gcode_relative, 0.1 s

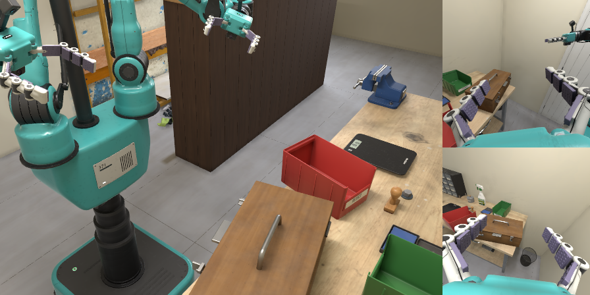R 453 -294 1392, 92 27 -29, 27 -96 -3, 116. L 434 198 1330, 45 -89 -7, -83 -44 34, 116. Camera 1040 -634 1677, -50 66 -56, 80 61 0

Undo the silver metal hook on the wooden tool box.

T1 G91 G1 X5.2 Y1.2 Z-12.6 A-2.9 B0.0 C1.6 S100.0
